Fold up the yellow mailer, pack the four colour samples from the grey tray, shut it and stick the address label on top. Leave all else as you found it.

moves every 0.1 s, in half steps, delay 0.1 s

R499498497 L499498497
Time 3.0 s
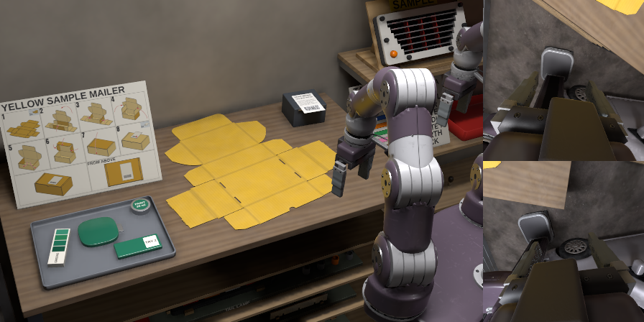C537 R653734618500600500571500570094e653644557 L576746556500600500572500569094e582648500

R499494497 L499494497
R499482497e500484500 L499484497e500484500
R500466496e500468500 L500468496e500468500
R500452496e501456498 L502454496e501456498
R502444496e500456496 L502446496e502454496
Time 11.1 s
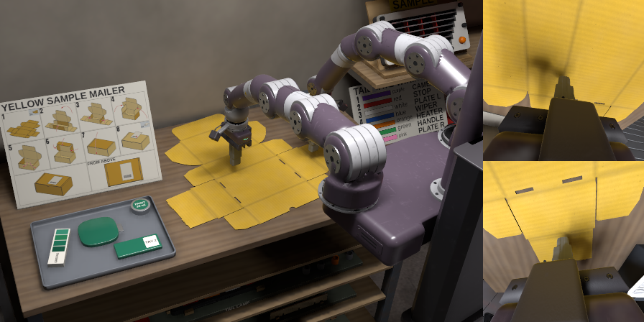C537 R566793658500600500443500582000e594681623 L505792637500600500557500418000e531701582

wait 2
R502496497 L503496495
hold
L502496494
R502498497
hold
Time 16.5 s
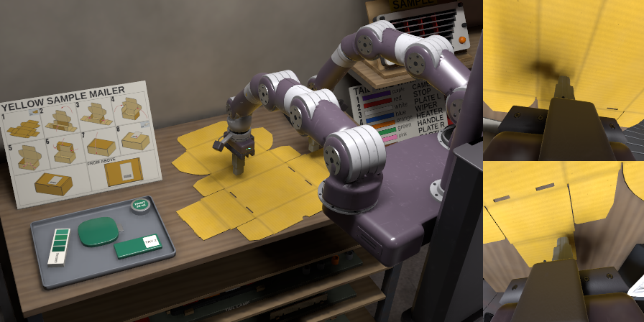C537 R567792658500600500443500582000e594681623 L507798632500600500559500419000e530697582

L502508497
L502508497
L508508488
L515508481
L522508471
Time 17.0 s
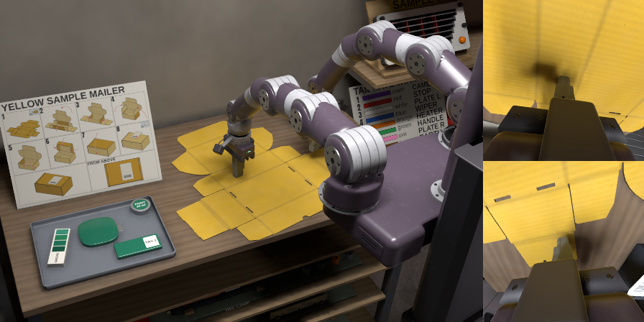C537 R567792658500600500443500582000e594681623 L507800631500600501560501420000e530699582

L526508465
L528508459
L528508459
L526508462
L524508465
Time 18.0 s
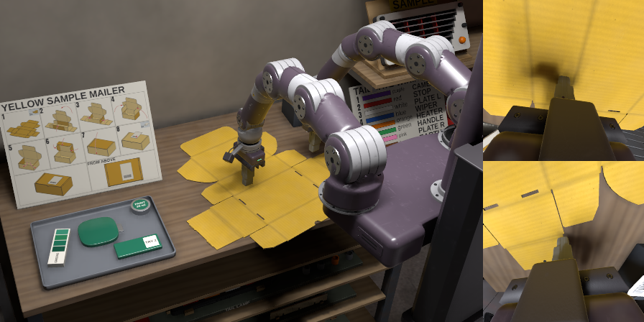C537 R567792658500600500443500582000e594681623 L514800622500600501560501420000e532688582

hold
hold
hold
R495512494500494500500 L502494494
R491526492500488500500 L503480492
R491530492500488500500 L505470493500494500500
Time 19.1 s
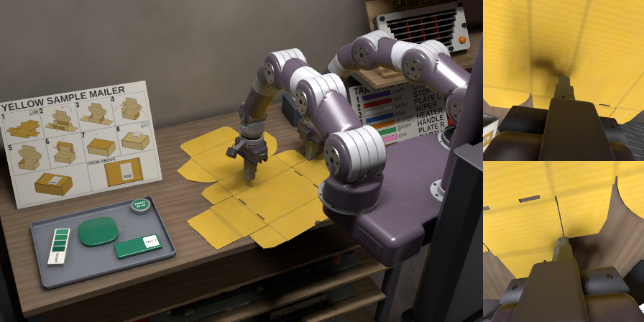C537 R565800656500600500437500577000e592688623 L516794621500600501563501423000e533681581

R505510493
R512510486
R517510478
R525510471
R528510466
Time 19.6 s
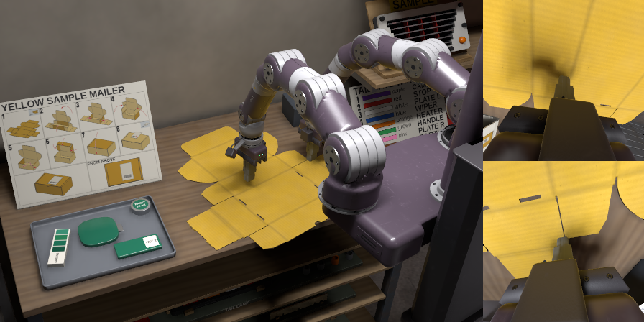C537 R566800655499600501437498577000e592686622 L515794621500600500563500423000e533682581

R526510469
hold
R507510493
hold
hold
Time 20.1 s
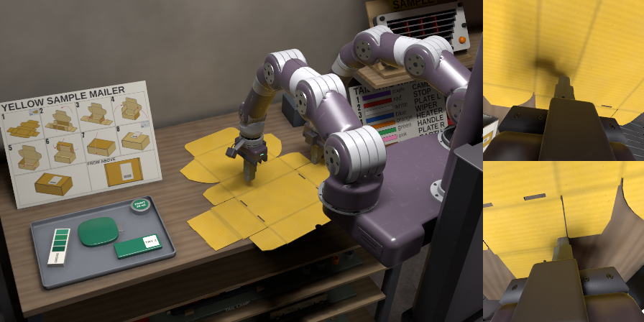C537 R568800652499600501437499577000e593684622 L515794621500600500563500422000e533681581

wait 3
L502500501
hold
L502498501
hold
L500498500
R506508495 L500500500
R506498495 L500510500500502500500
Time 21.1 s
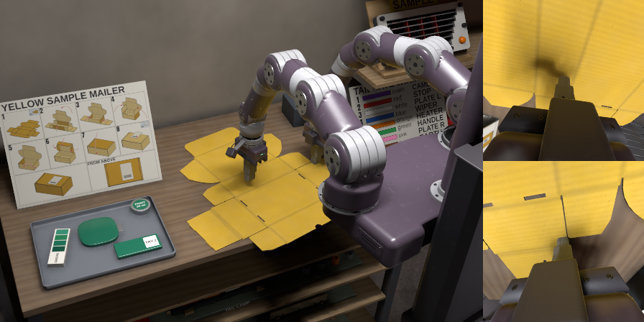C537 R568800652499600501437499577000e593684622 L515794621500600500563500422000e533682581

R504486498 L501520503500506500500
R495472521500502500500 L501520503
R486470541500504500500 L503516499
R485494543500504500500 L501510498
R489520534500504500500 L501510498500502500500
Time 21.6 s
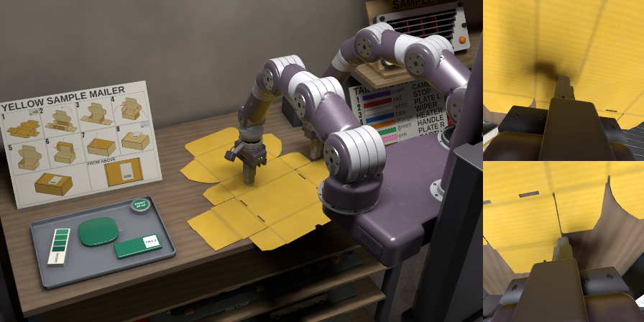C537 R567796656500600500438500578000e594682623 L515799622500600500561500421000e533686582

R492526519 L500508500
R497518505 L501508498
R501512498 L501508498
R500508500
R500504500
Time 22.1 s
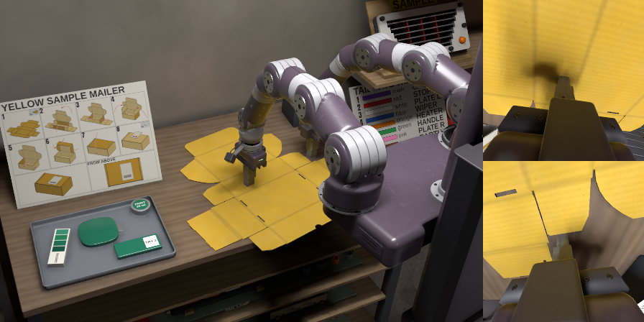C537 R566800660500600500439500579000e594690624 L515800622500600500560500420000e533688582

hold
hold
R497502498
R492500494
R488500492
R490500490
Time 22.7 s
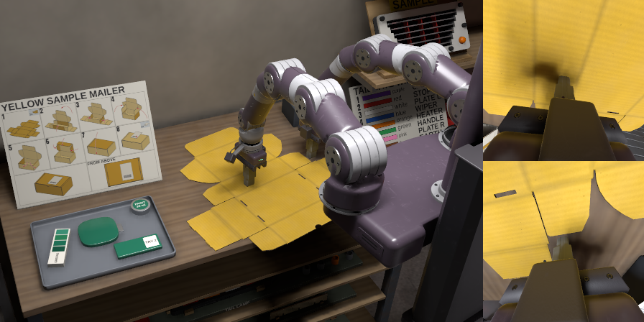C537 R565800660500600500439500579000e593691624 L515800622500600500560500420000e533688582

R491500492
R491500492
hold
hold
hold
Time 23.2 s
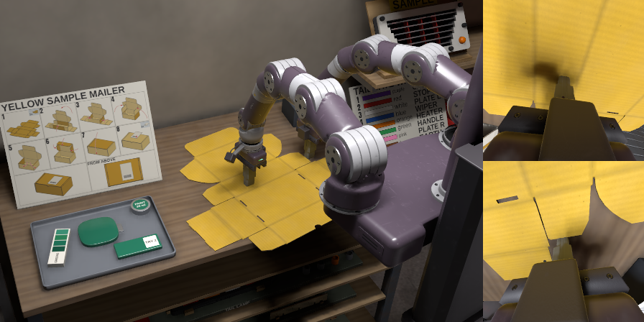C537 R564800659500600501439500579000e592691623 L515800622500600500560500420000e532688582

R495496494
R495490494
R493480493
R491472492
R486464488
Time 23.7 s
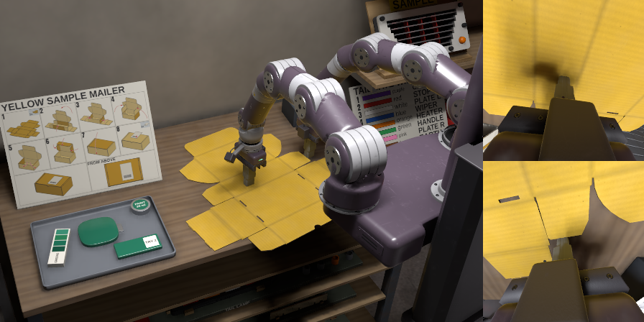C537 R564799659500600501439500579000e592689623 L515800622500600500560500420000e532688582

R484460484
R487472487
R491490492
hold
hold
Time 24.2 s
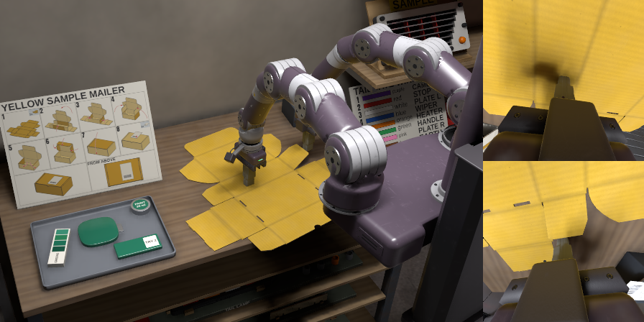C537 R561791657500600501439500579000e591682622 L515800622500600500560500420000e533688582

R491488492
R490480490500502500500
R510496507
R534522525
R532546524
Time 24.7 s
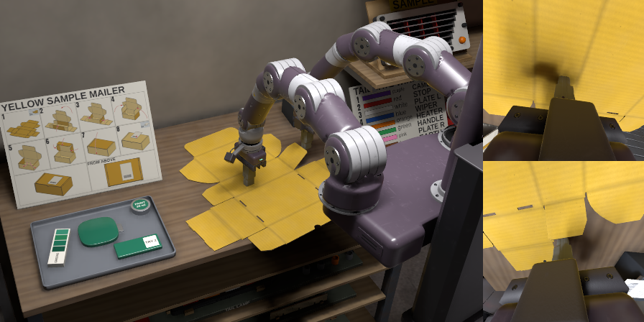C537 R561790657500600501440500580000e591681621 L515800622500600500560500420000e533688582

R513554509
R498540496
R491520492
R490506490
R492500490
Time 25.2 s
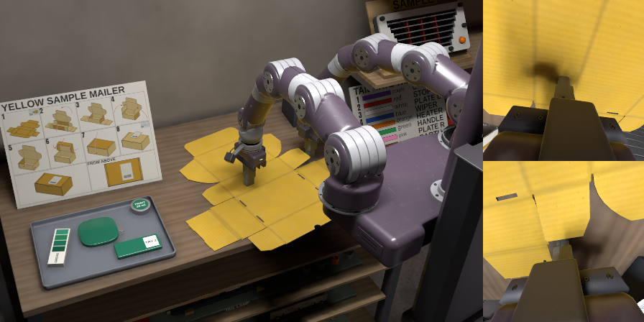C537 R564800660500600500440500580000e593690623 L515800622500600500560500420000e533688582

R495486494
R496472495
R491460492
R485450487
R473450479
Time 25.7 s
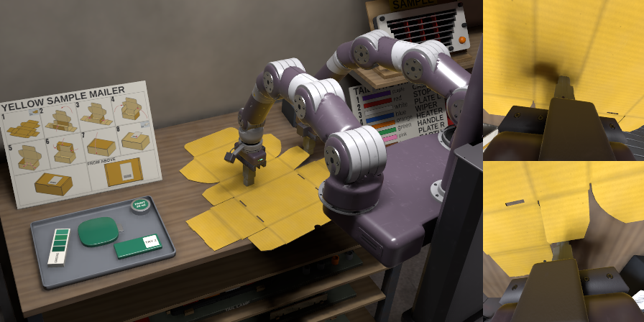C537 R562795658500600501440500580000e592686622 L515800622500600500560500420000e533688582

R461454471
R449468461
R444482454
R441502452
R442520453
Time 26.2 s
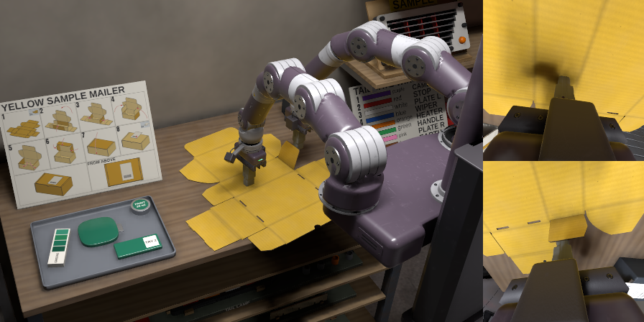C537 R551786650500600501440500580000e586678616 L515800622500600500560500420000e533688582

R451538462
R463546470 L502506497
R477544480 L497496493
R488534489 L486486485
R496522495 L454478464
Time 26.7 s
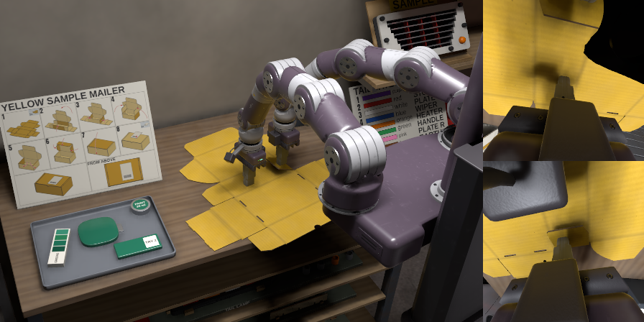C537 R540795641501600500440500580000e580690610 L515800621500600500560500420000e532687582

R499512497 L427476440
R502510497 L413486429
R502510497 L410496426
L410504429
R502510497 L413510433
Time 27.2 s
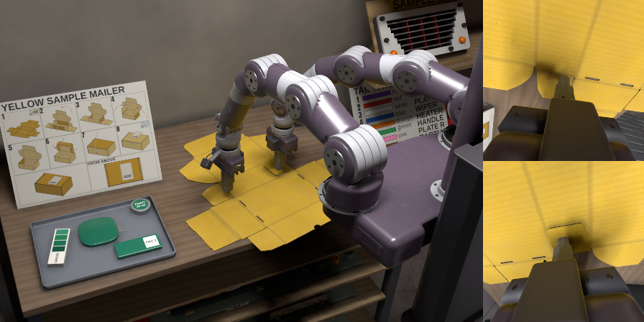C537 R539798641500600501440499580000e579693610 L497796607500600501560500420000e520682574

L436514449
L461516469
L483514489
L500514500
L507506507
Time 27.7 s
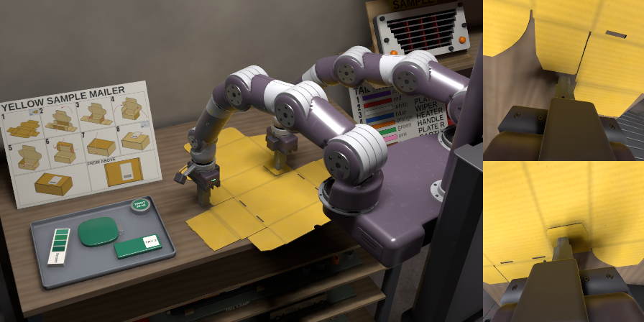C537 R539798641500600500440500580000e579693610 L482800596501600500560500420000e510686566

L512502508
L513502509
L513500506
L513500506
hold
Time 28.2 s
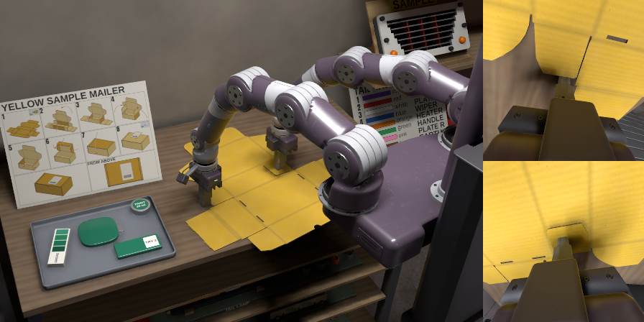C537 R539798641500600501440500580000e579693610 L483800598499600500561500420000e512687567

hold
L511496505
L509490504
L509482504
L510474507
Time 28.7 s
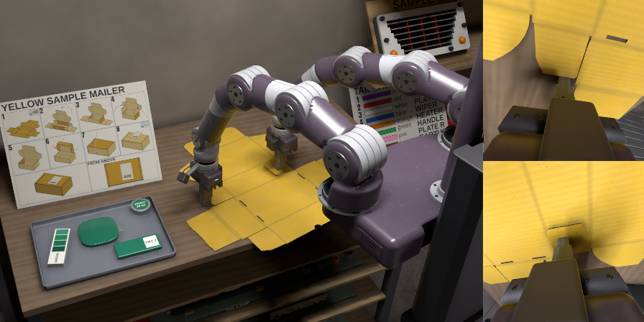C537 R539798641500600501440500580000e579693610 L484799598499600499560500420000e512685568

L515464510
L518458512
L517472511
L511490505
L506500502
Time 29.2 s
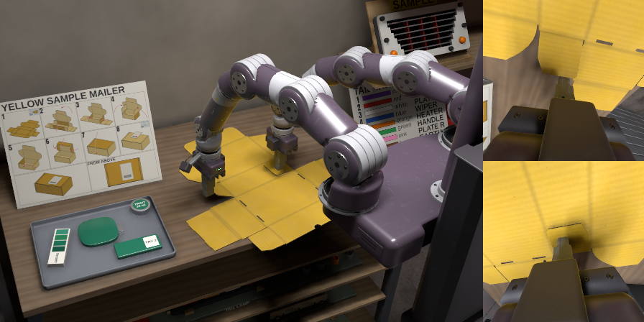C537 R539798641500600501440499580000e579693610 L486792599499600500560500420000e514679568

hold
L504498501
L511488505
L512482508
L491498492
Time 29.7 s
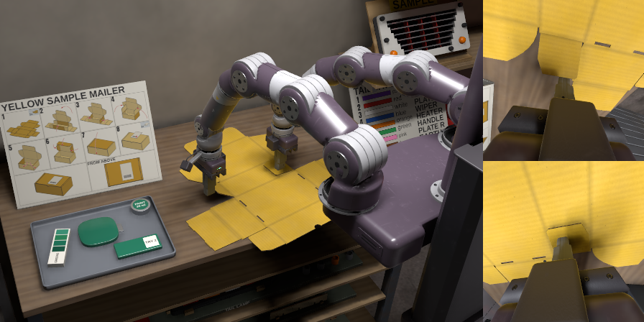C537 R539798641500600500440500580000e579693610 L486791600500600500560500420000e514678568

L469522474
L471546475
L488556489
L503542502
L510518507
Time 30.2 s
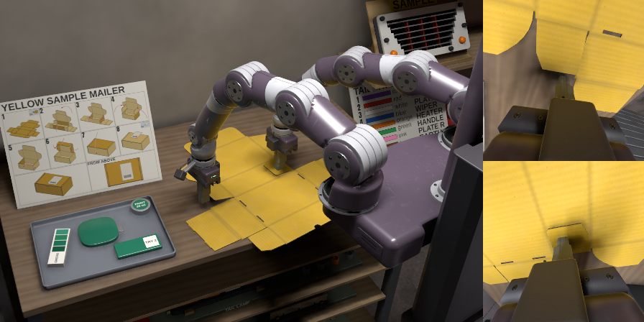C537 R539798641500600500440500580000e579693610 L482798597501600500560500420000e511685566

L512504508
L512498508
L508486506
L507474505
L510460507
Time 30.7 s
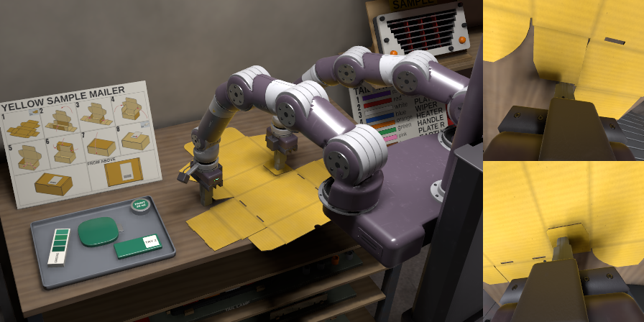C537 R539798641500600500440500580000e579693610 L484799598500600500560500420000e512686567

L515452510
L528450519
L541454528
L552466538
L559482545
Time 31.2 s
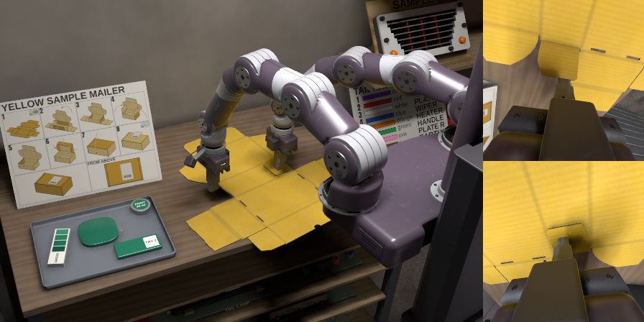C537 R539798641500600500440500580000e579693610 L490788602500600500560500420000e516675569

L561504546
L559520545
L550536537
L540546530
L526544518
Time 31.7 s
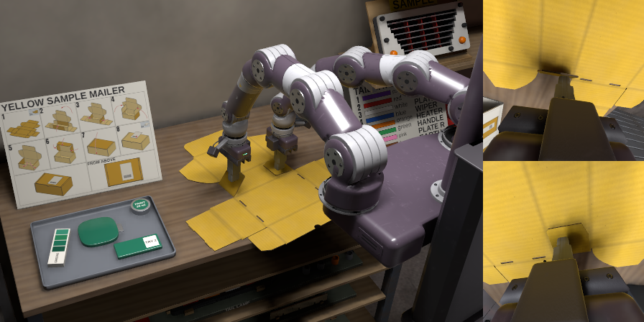C537 R539798641500600500440500580000e579693610 L504790614500600500560500420000e526677577

L513534509
L505522503
L503514499
L501508498
L501506498
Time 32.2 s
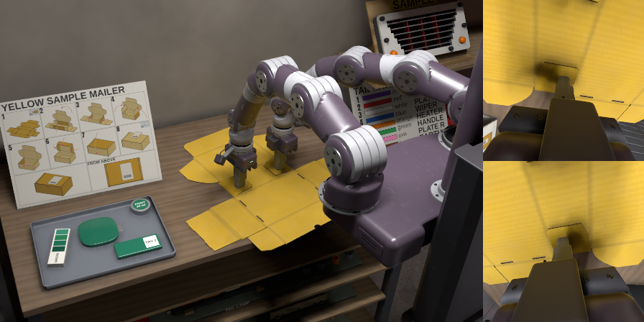C537 R539798641500600500440500580000e579693610 L508798616500600500560500420000e528685579

hold
hold
R502496497 L499490497
R504476498 L498470496
R506440499 L496436492
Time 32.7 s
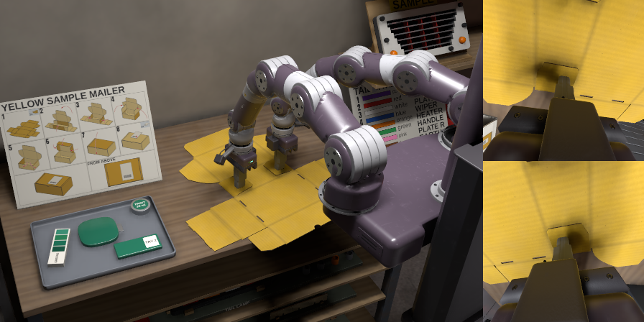C537 R539797640500600500440500580000e579693610 L508797616500600500560500420000e528685579

R513412499 L501414484
R534414489e507452500 L523418467e508410488
R561434478 L548440448
R595462468 L575468430
R619486457 L592492415
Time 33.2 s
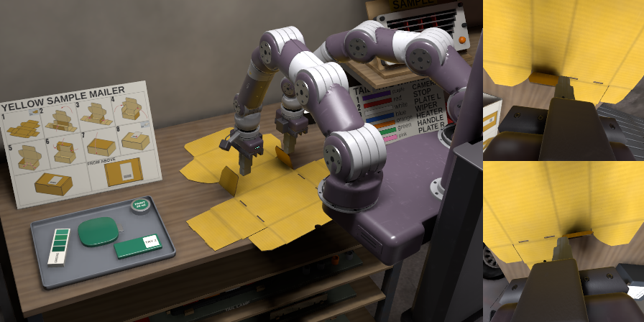C537 R547780638499600501440499580000e584674608 L513780608500600501560501420000e530665576

R625502455 L597510411
R624512454 L596522413
R621524454 L591534417
R618532455 L582542423
R610538459 L559552441
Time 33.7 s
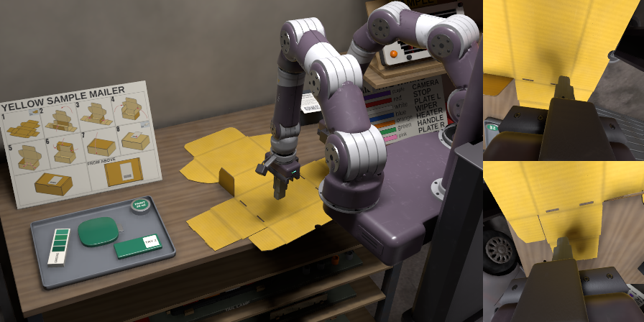C537 R578783626499600501440499580000e596661607 L538785586500600501560501420000e540658575

R595544463 L538558463
R564552474498498499500e506538531 L518554484e506534509
R536558483e501550520 L507544493e499544516
R515550493 L501530498
R504536498 L499518497
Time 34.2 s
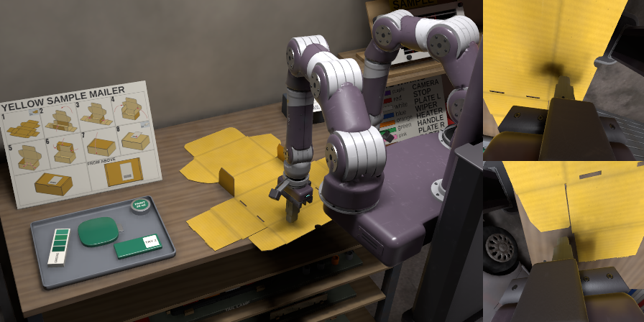C537 R596797620500600500439500579000e601669612 L545799580500600500560500420000e544671579

R500520500 L500510500
R502512497 L501508498
R501504498 L501508498
Re506506487
hold
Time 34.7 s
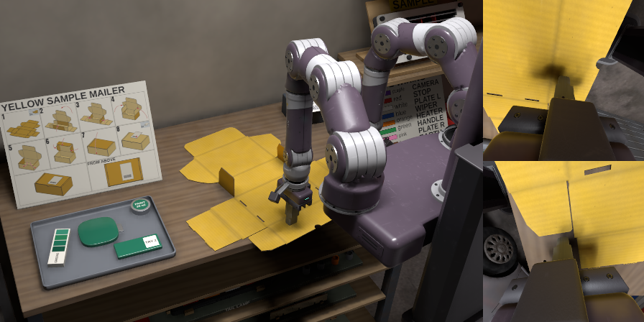C537 R596801620500600500439500579000e601674613 L545800580500600500560500420000e544673580

hold
hold
R495500497e505504486 Le498508503
R492500494
R490500490
